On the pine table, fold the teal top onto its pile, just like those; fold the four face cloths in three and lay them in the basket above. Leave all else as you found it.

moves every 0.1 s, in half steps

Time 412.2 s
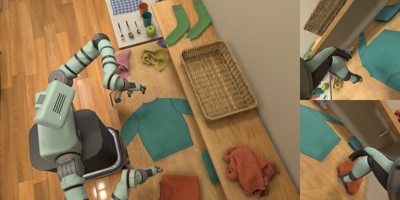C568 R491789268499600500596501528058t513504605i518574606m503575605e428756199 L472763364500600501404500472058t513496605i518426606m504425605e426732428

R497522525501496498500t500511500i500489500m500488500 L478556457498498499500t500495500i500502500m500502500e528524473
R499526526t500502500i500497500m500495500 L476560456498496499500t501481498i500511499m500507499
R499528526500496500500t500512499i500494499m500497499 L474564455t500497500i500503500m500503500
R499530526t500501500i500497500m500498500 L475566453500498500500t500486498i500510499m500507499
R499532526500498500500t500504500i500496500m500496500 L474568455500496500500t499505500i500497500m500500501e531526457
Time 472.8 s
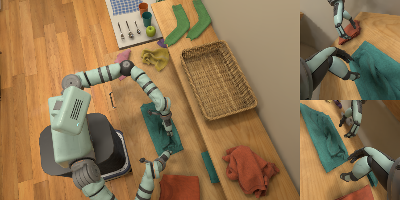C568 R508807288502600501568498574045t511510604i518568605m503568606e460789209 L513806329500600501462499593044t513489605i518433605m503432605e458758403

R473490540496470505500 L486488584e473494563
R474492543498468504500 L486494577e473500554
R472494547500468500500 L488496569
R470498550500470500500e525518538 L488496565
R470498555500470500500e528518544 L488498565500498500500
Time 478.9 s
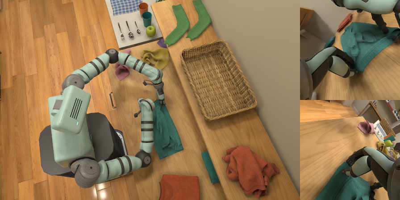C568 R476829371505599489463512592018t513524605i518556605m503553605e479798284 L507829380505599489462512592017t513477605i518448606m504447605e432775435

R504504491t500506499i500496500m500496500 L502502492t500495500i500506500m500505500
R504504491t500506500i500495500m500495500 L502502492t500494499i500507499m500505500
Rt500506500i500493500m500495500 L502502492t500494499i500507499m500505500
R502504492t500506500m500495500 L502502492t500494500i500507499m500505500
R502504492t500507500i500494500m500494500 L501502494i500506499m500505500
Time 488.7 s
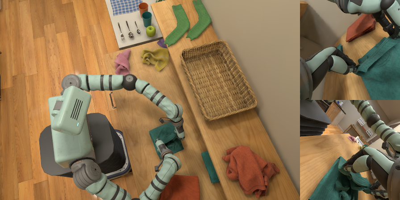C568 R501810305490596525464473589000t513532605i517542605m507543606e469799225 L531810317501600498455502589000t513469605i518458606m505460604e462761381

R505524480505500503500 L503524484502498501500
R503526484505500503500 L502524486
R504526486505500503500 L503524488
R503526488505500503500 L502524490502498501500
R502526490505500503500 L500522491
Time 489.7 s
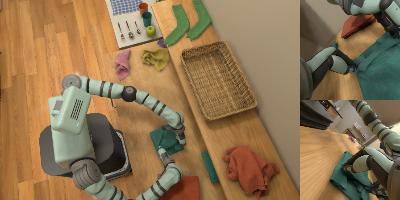C568 R503823299486593534465463586000t513532605i517542605m507543606e462806224 L533822311500600500453500588000t513469605i518458606m505460604e461768368

L495496502
hold
hold
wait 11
R497500501 L496500500
R498502499 L496504500
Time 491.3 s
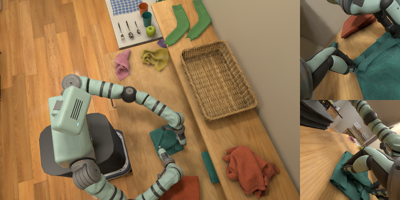C568 R503823299486593534465463586000t513532605i517542605m507543606e462806224 L534823311500600500453500588000t513469605i518458606m505460604e461768367

R496504498 L496506500
R496504498 L495506497
R498502499
L495498502500500500500
hold
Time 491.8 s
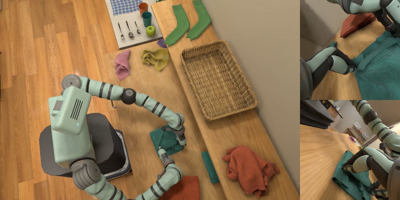C568 R503824299486593534465463586000t513532605i517542605m507543606e461806224 L534824310500600500453500588000t513469605i518458606m505460604e460769365

hold
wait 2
L493494501e500492496
L492494503e502492501
Le500498500
hold
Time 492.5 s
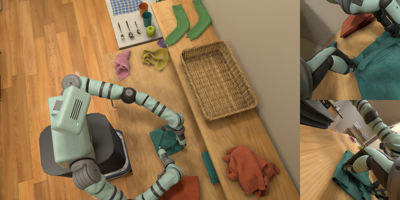C568 R503824299486593534465463586000t513532605i517542605m507543606e461806224 L533824311500600500453500588000t513469605i518458606m505460604e461768366

hold
hold
R498496499t503527487i499486493m497491495 L494496499t503474488i498516492m499504497
R497494497t501511495i500498498m497500498 L495494497500498500500t501489495i499503498m499494500
R498494495t500492499i501515501m498512500 L495494497500496500500t500506499i500487500m499483501
R500494496t501485500i501517500m499516500 L495496497500496500500t500513500i500485500
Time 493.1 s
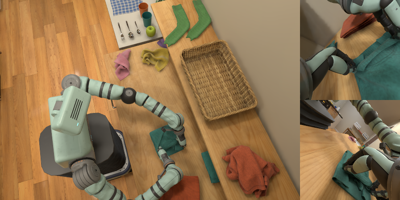C568 R503824298486593534465463586001t512533604i518546605m504547605e461806223 L533824310500600500451500587001t513468604i518455605m503454604e460767365

R499494497t501483500i500517500m499516500 L495496497t500517500i500481499m500485501
R499494497t500490500i500508500m499508500 L495494497500498500500t500510501i500490500m500492501
R500494496 L495494497500496500500t500504500i500496500
R500494496e502504505 L495494497m500499500
R499494497 L495494497500496500500
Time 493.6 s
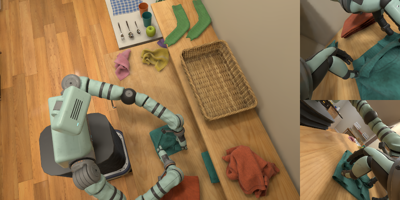C568 R504823296486593534465463586030t513518604i518561606m503561605e461805223 L534824308500600500449500586031t513482604i518439605m503439605e460767364

R499494497 L495496497
R500494496 L495496497
R500494496 L495494496498498499500
hold
L495496502501498498500
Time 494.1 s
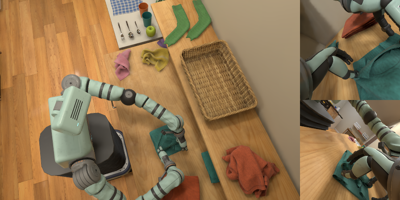C568 R504823295486593534465463586031t513518604i518561606m503561606e461805223 L534823307500600500447500585030t513482604i518439605m503439605e460767363

hold
hold
hold
R498484499498502499500 L492480503500498500500
R498468499493502497500 L492466503500496500500
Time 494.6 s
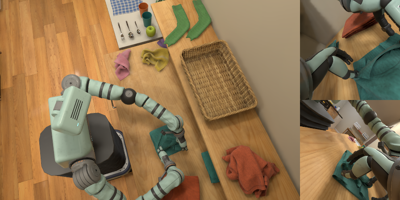C568 R504822295487593534465464586031t513518604i518561606m503561606e462805222 L534822307500600501446500584030t513482604i518439605m503439605e461766365

R497462501489502495500 L492460507500494500500
R496464505486504496500 L489460510500494500500
R496466509483506494500 L484462515498492499500
R497470512481506493500 L478466523498492499500
R497474516483506494500 L476474529499492502500
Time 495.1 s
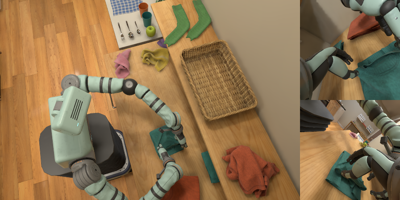C568 R504813296493598520467478592031t513518604i518561606m503561606e466797220 L531813310501600500441500580030t513482604i518439605m503439605e462758377

R497480516485504493500 L476480529499494502500
R496488509491502496500 L483488518e498482523
R497494503496502498500 Le497492505
hold
hold
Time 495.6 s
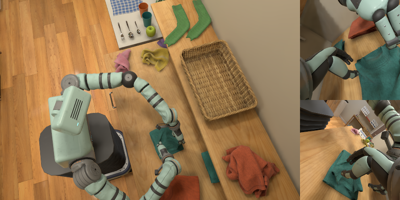C568 R504811298496599513469486594031t513518604i518561606m503561606e469794221 L528811314500600500438500579030t513482604i518439605m503439605e462754383

hold
hold
R497496503
R497496503 L499496502
hold
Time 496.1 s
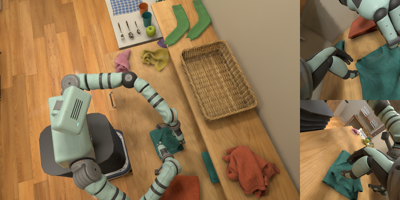C568 R504811298496599513469486594031t513518604i518561606m503561606e469794221 L529810314500600500438500579030t513482604i518439605m503439605e462754383

hold
L495498502
hold
Lt500501500i500499500m500499500
R497496497500504500500t500494500i500505500m500506500 L495496502t500507500i500493500m500493500
R498494490500512500500t500489500i500511500m500511500 L492496503t500512500i500488500m500488500
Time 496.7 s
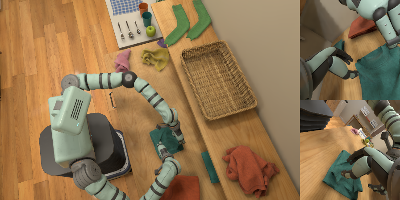C568 R504811298496599513470486594033t513517605i518562606m503562606e469794220 L528811314500600500439500579034t513484604i518437605m503437605e462754383

R498492486500518500500t500486500i500513500m500513500 L489496506t500516500i500484500m500484500
R496492485502520501500t500490500 L489496506t500518500i500483500m500483500
R496492485502522501500 L489496506t500514500i500487500m500487500
R497492483503524499500 L487496505500502500500m500492500
R498492481504524500500 L487496505
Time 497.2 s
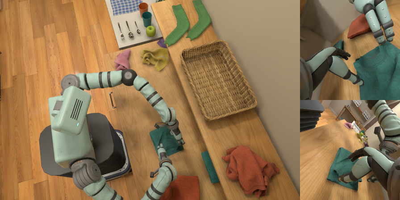C568 R504809293499599516490484598059t513503605i518575606m503575606e463794214 L526811315500600500439500579079t513506604i518414605m503416605e462753386

R498492481504524500500e473512483 L487498505500502500500
R496494480504526500500 L487498505500502500500
R496494480504526500500 L486498507500504500500
R496494480504526500500 L486498507
R494496480507528499500 L485500504500504500500
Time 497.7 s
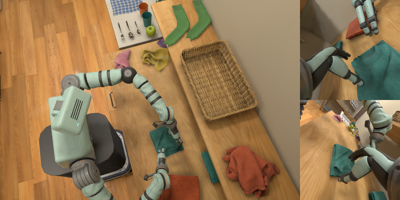C568 R504808288503598520514480597059t513503605i518575606m503575606e454796208 L523811317500600500441500581080t513507604i518414605m503414606e462752389

R492496479508528497500 L485502504500504500500
R492496479508528497500 L483504503500504500500
R492496479508528497500e456522491 L483506503500506500500
R492496479508528497500e456524495 L485510504500506500500
R493496481511528496500 L487512505500504500500
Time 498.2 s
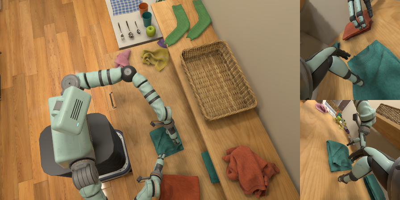C568 R503808281512596526539471588060t513503605i518575606m503575606e441801204 L520813317500600500445500583080t513507604i518414605m503414606e461753392

R491496485510526493500 L488512503500504500500
R492498488510526493500 L490514502500504500500
R493498490512526492500 L495518502500504500500
R493498492510524492500 L497520503
R491498496510522492500 L495520502500502500500
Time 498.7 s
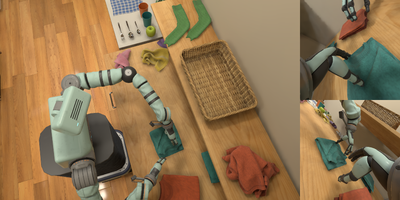C568 R502808278525592531557460572060t513503605i518575606m503575606e428809206 L518819318500600500448500585080t513507604i518414605m503414606e461757392

R492498498508518493500 L497516501
R491498500505516494500 L497514501
R491498500505514494500e475528526 L497512501
R492496498504510495500e478524525 L497510501
R494496499504508495500e483516518 L497508503
